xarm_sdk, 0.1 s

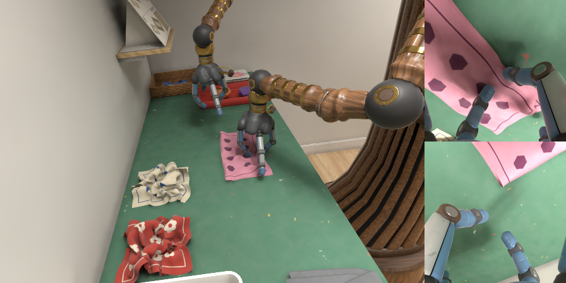R 713 -169 139, 0 0 -100, 98 19 0, 39, tips 0 -29 178, 146 0 157, 0 30 178, -146 0 158. L 577 74 21, 11 0 -99, -99 -1 -11, 26, tips 0 30 179, 146 0 157, 0 -15 179, -140 0 160. Base. Camera 731 965 644, 0 -85 -52, -99 7 -10
right.set_servo_cartesian([712.8, -169.2, 138.6, -179.9, 0.0, 100.7])
right.set_gripper_position(170)
right.move_thumb(0.0, -29.0, 178.4)
right.move_index(146.0, 0.0, 157.4)
right.move_middle(-0.4, 29.6, 178.4)
right.move_ring(-145.8, -0.4, 157.6)
left.set_servo_cartesian([577.2, 74.4, 21.5, -173.5, 0.0, -89.3])
left.set_gripper_position(113)
left.move_thumb(0.0, 30.5, 178.6)
left.move_index(145.8, 0.2, 157.4)
left.move_middle(-0.2, -15.2, 178.9)
left.move_ring(-140.3, -0.1, 160.3)
base.move(0.0, 0.0, 0.0)

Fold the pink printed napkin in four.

right.set_servo_cartesian([713.3, -169.1, 138.3, -179.9, 0.0, 100.7])
right.set_gripper_position(172)
right.move_index(146.1, 0.0, 157.3)
right.move_middle(-0.3, 29.7, 178.4)
right.move_ring(-145.7, -0.4, 157.7)
left.set_servo_cartesian([583.3, 75.3, 19.7, -173.6, 0.0, -89.3])
left.set_gripper_position(106)
left.move_thumb(0.0, 28.4, 179.6)
left.move_middle(-0.3, -15.0, 178.9)
left.move_ring(-140.6, -0.1, 160.5)
base.move(0.2, -0.1, 0.0)
